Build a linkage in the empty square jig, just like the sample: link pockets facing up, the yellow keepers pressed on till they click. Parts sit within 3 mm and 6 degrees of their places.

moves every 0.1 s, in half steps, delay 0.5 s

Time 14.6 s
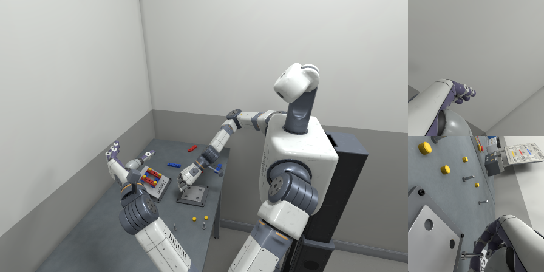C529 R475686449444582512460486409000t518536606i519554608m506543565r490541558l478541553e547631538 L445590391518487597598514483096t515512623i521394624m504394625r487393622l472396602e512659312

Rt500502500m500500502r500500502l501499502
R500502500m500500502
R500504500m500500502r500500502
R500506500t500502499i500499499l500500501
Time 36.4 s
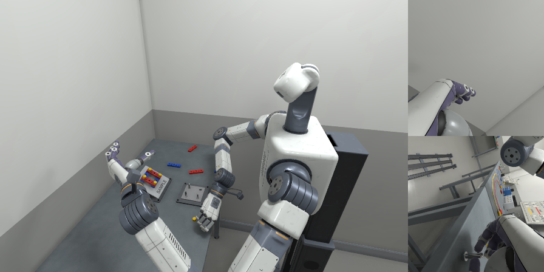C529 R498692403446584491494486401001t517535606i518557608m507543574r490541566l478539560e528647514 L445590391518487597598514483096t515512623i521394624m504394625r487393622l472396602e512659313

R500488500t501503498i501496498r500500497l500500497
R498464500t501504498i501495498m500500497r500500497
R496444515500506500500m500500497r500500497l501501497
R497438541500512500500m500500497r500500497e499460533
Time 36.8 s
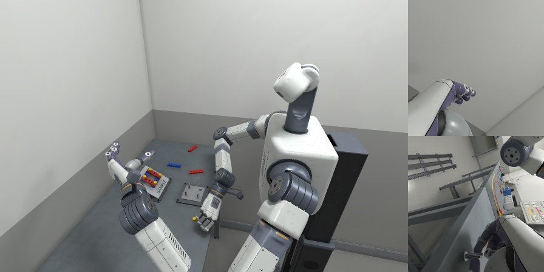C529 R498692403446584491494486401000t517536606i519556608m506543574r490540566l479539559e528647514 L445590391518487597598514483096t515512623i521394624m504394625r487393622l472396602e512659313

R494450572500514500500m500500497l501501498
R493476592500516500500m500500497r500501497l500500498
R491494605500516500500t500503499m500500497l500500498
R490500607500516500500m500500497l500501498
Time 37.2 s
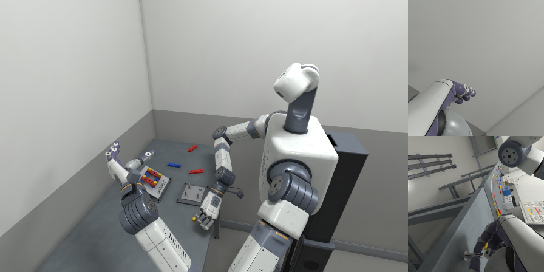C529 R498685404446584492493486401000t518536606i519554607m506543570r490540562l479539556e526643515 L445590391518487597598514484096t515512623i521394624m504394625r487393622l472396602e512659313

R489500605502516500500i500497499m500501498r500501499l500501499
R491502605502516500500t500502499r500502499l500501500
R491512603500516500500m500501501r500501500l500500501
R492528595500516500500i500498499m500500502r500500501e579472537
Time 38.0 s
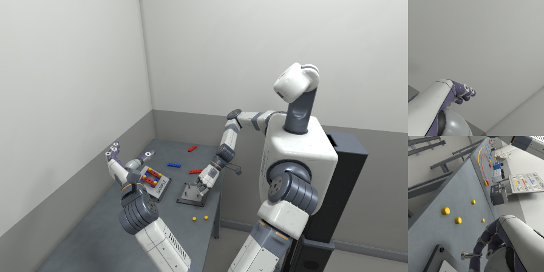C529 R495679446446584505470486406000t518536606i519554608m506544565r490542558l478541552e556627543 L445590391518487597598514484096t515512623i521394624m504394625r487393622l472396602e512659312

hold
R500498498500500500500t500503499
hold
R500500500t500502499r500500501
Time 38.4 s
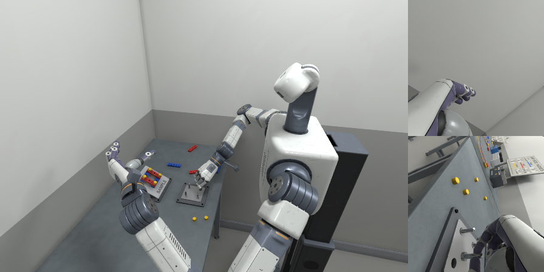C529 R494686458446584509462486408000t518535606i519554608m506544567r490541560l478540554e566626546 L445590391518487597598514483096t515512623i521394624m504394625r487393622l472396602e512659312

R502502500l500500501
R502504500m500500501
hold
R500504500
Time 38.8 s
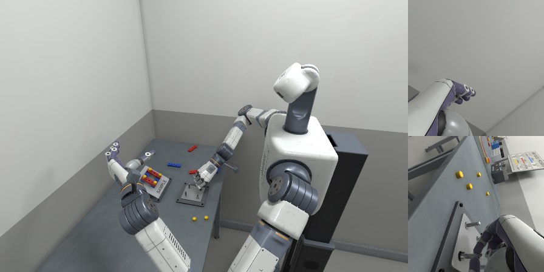C529 R494687459447584510462486409000t517535607i519554608m506544569r490541561l479540555e566626546 L445590391518487597598514483096t515512623i521394624m504394625r487393622l472396602e512659312

R500504500m500500501r500499501
R500506500
hold
hold
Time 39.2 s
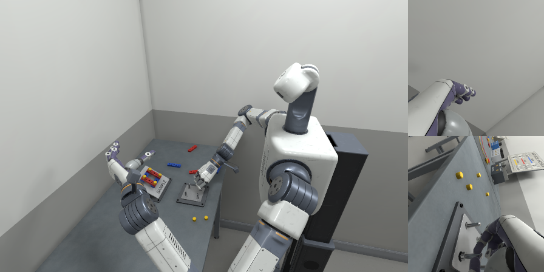C529 R494688459447584510462486409000t517535606i519554608m506544569r490541562l479540556e566626546 L445590391518487597598514483096t515512623i521394624m504394625r487393622l472396602e512659312

hold
R500502500t500501500i500499500
R500504500t500500501i500499500
Rt500498500i500502500
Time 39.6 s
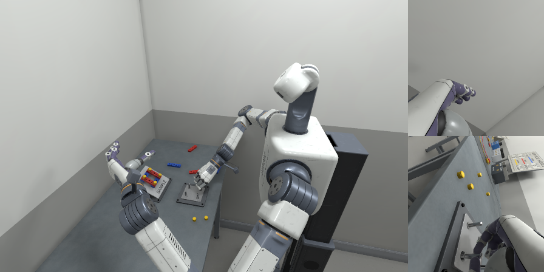C529 R494689459447584510462486409000t517535606i519554608m506544570r491540563l479540556e566627546 L445590391518487597598514483096t515512623i521394624m504394625r487393622l472396602e512659312

R500498500t500496499i499504499
R495484507t499490499i498513499m500500501r500500501l500500501
R487472518500498498500t499490500i498514500m500500502r500500502l500500502
R470476541501496496500t500493500m500500502
R452486563503492493500m500500503r500500502l500500502
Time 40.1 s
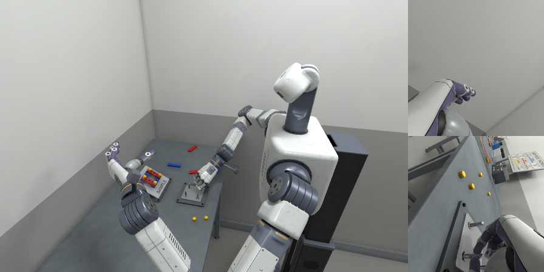C529 R494689459447584510462486409000t517534607i519555608m506544570r491540563l479540556e566627546 L445590391518487597598514483096t515512623i521394624m504394625r487393622l472396602e512659312

R444496574503492491500
R443498572503492491500
R455498556501494494500
R468498540501496496500l500499501e467442495
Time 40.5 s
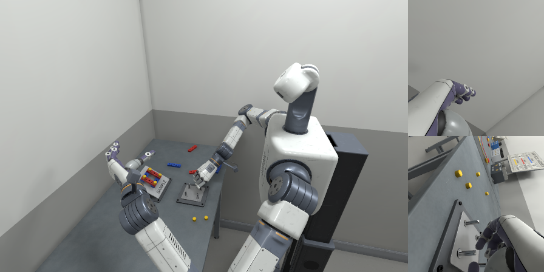C529 R492686462447584509463486408016t516525606i517568608m506544572r491540564l479540558e566621547 L445590391518487597598514483096t515512623i521394624m504394625r487393622l472396602e512659312

R479500530501496496500e468446491 Le500500500
R479500530501498496500e472450491
R479500530501498496500e483468493
R469500542503496495500e496506499
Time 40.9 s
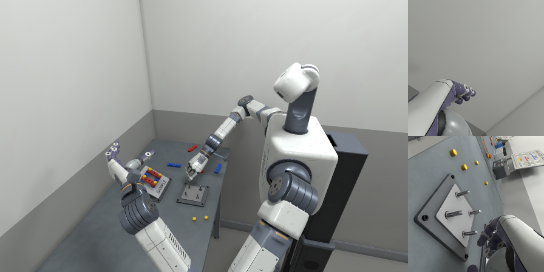C529 R481685477451587508467490406018t517524606i517570608m506544574r491540565l479540559e562607548 L445590391518487597598514484096t515512623i521394624m504394625r487393622l472396602e512659312

R455502558503494493500e511544506
R448502574503492491500
R446502576503492491500
R440502577503492493500
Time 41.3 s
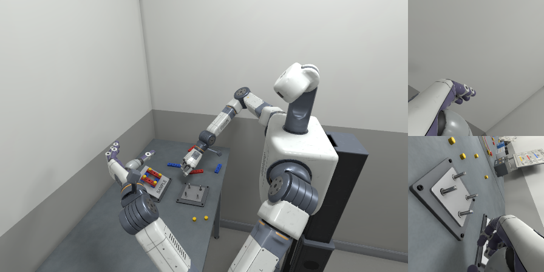C529 R475684485454588507469492405019t517524606i517570608m506544574r491540566l478539560e556598546 L445590391518487597598514484096t515512623i521394624m504394625r487393622l472396602e512659312

R444512574505492493500
R452522563505492493500
R467532544503494495500
R482530525504498497500
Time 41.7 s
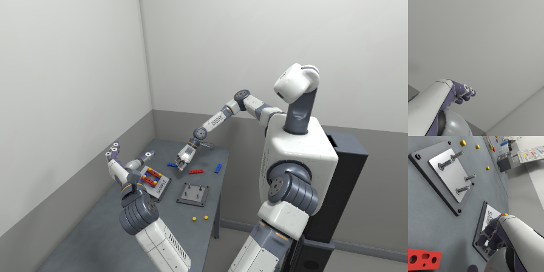C529 R466685497458590507473495404019t517524606i517570608m506544574r491540566l478539560e556606547 L446589391518487597598514483096t515512623i521394624m504394625r487393622l472396602e511659312

R491516510502500498500
R498504502
hold
hold
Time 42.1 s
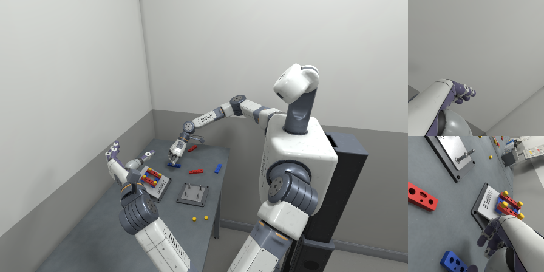C529 R455689513463592507480499402019t517524606i517570608m506544574r491540566l478539560e548613543 L445590391518487597598514484096t515512623i521394624m504394625r487393622l472396602e512659312

R500512500e493498497
R500524498500502500500
R498524498
R500518500
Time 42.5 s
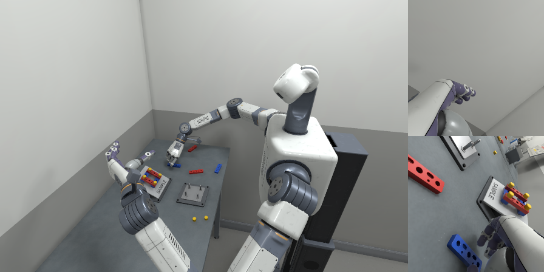C529 R454691514464593507480500402019t517524606i517570608m506544574r491540566l478539560e547614542 L445590391518487597598514483096t515512623i521394624m504394625r487393622l472396602e512659312

R500510500
hold
hold
hold
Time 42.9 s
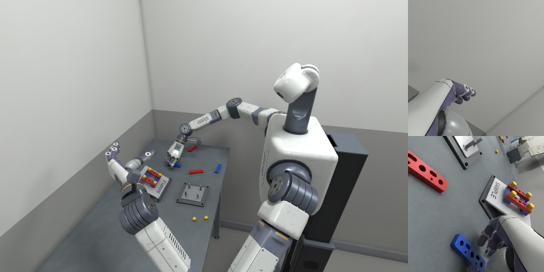C529 R454695514464593508479500402019t517524606i517570608m506544574r491540566l478539560e546615542 L445590391518487597598514484096t515512623i521394624m504394625r487393622l472396602e512659312

Rt500505500i500495500
hold
hold
Ri500495500
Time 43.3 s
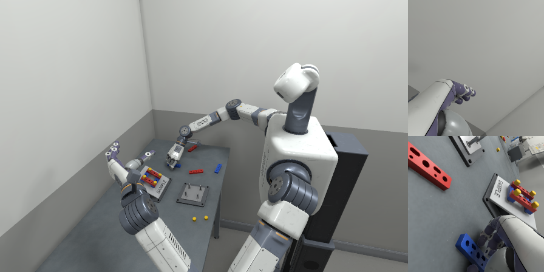C529 R453696514464593508479500402018t517524606i517570607m506544574r491540566l478539560e546615541 L445590391518487597598514483096t515512623i521394624m504394625r487393622l472396602e512659312

Rt500501500
Rt500502500i500495500
Rt500499500i500499500
Rt500502498i500497498m500500499r500500499l501501498
Rt501505497i501494497m500500497r500500497
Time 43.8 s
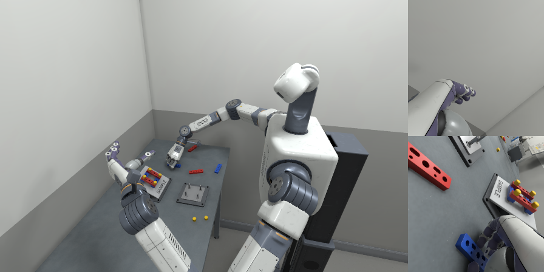C529 R453696514464593508479500402011t517528606i518564608m506544574r491540566l478539560e546615541 L445590391518487597598514483096t515512623i521394624m504394625r487393622l472396602e512659312

Rt501507497l501500497
R500488500t500503499i501496498m500500497r499500497l501500497
R500468500502502502500t500501500i501498499m500500497r499500497
R500450498500510502500m500500497r500500497l500500498
R505440493500524500500i500497499m500500497r500500497l500500498
R511444484500534498500t500502499i500495499m500500497r500501498e523442514
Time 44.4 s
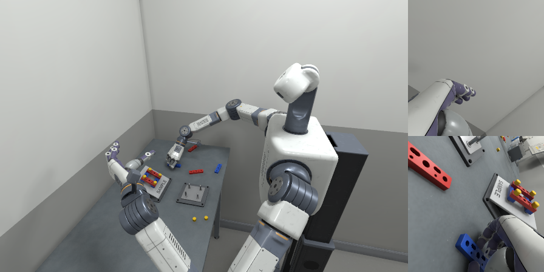C529 R454696514464593508479500402009t518530606i518563607m506544572r491540563l479539558e546615541 L445590391518487597598514483096t515512623i521394624m504394625r487393622l472396602e512659312

R521456466500536500500t500503499m500500497l500501498e518434509 Le500498502
R526474459500532500500i501494498r500501499
R524488461500526500500t500504498i501494497m500501498r500501498l500501498
R521496466500524500500t500505498i501493497m500501498
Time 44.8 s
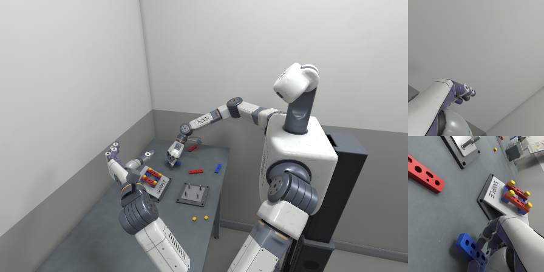C529 R454687514464593512470500405009t518530606i518563607m506544568r490540560l479539555e549610544 L445590391518487597598514483096t515512623i521394624m504394625r487393622l472396602e512659312

R521500468500522498500t500507497i502492496l500501499e481448485
R519498470498518498500r499501499l500501499e488472490
R519500470498518498500m500500499e502506502
R517500471500518500500t500505498i501493497r500501499e514532512
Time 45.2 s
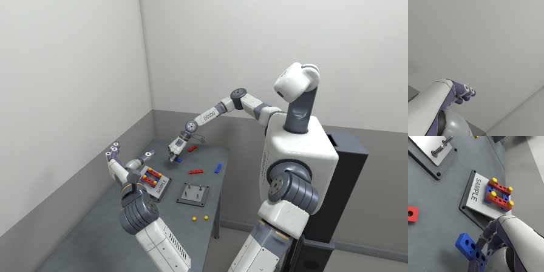C529 R458681507467593519450501413009t518530607i518563608m507544565r490541558l479540553e551596545 L446590391518487597598514483096t515512623i521394624m504394625r487393622l472396602e512659313

R519500470500522500500t500502499i500495498e523550516
R524500463500528500500i500496498m500500501e516552511
R531500452500534500500r500500501l501500501e503542506
R531498446500536502500i501495498m500500502
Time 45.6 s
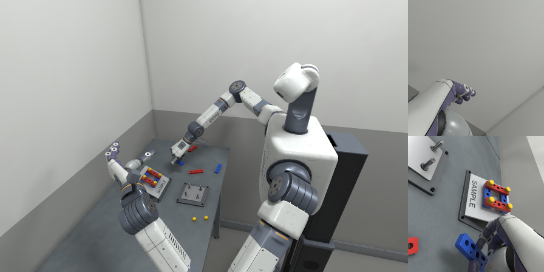C529 R463680501471593523439500421009t518530606i518563608m507545563r490542557l478541551e550590543 L445590391518487597598514483096t515512623i521394624m504394625r487393622l472396602e512659313

R533498446500536502500
R535500445500536500500t500503498
R533500446500536500500t500504498i501494497m500500499
R533500446500536500500t500505497i501493496r500500499l500500499
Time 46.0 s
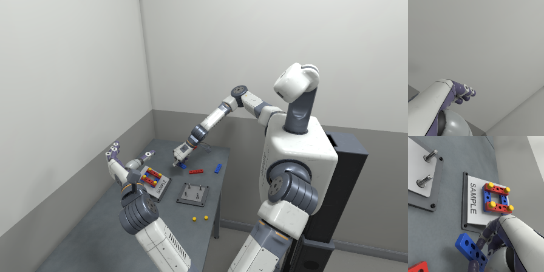C529 R469681492477593529423501436009t518530607i518563608m507545563r490543556l478542551e552600545 L445589392518487597598514483096t515512623i521394624m504394625r487393622l472396602e512659313

R533500446500536500500t500506497i501492496e437518464
R535500445500534500500t500507497m500500499
R534500448502534498500i502491496
R535500445502536498500r499501499
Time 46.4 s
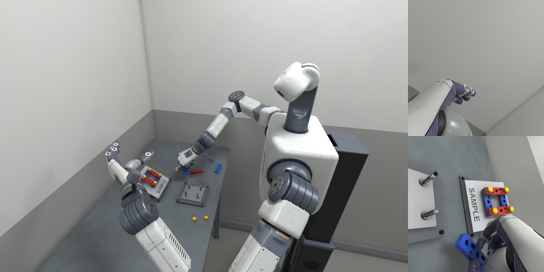C529 R476680480485593534409500459009t518530607i518563608m507545565r490543557l479542552e545606542 L445590391518487597598514483096t515512623i521394624m504394625r487393622l472396602e512659313

R535502445500536500500e427518429
R533504446500536500500
R532506450502534498500
R528514459502530498500e459538436
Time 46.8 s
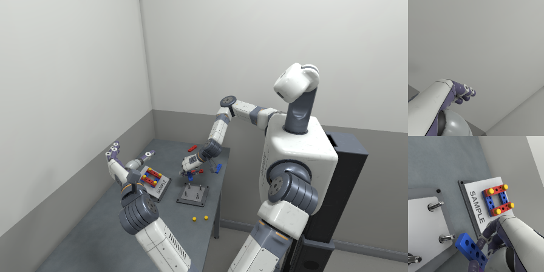C529 R484680469494593536401500484009t518530607i518563608m507545563r490542556l478542551e532611533 L445589391518487597598514483096t515512623i521394624m504394625r487393622l472396602e512659313

R519518470500524500500t500506497i501492496e469522446
R510512484500514500500t500505497e481506471
Ri500493497
Rt500502499i500496498
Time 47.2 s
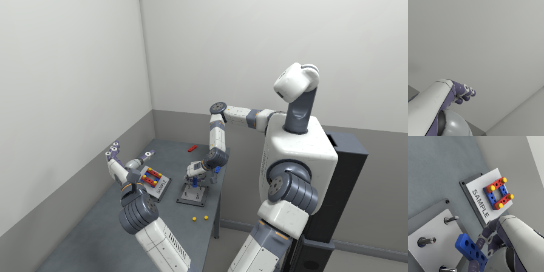C529 R491681458502593536400500508009t518530607i519563608m507545563r489543556l478542551e518617519 L445590391518487597598514483096t515512623i521394624m504394625r487393622l472396602e512659313

Rm500500501r500500501l500500501
R500500500500498500500r500499501
R500506500m500500502r500499502
R502510502498496500500l501499501
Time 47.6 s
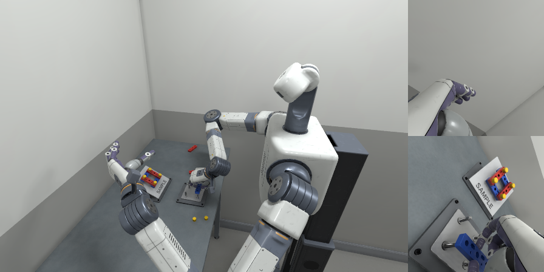C529 R495684453508593536403500522009t518530607i518563608m507545563r489543556l478542551e514620511 L445590391518487597598514483096t515512623i521394624m504394625r487393622l472396602e512659313

R502510502
R500508500
R500506500
R500506500
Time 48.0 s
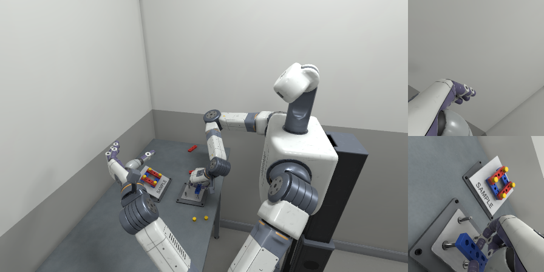C529 R495684453508593536402500522009t518530607i518563608m507545564r490542557l478542552e514620512 L445590391518487597598514483096t515512623i521394624m504394625r487393622l472396602e512659313

hold
hold
hold
R500512500
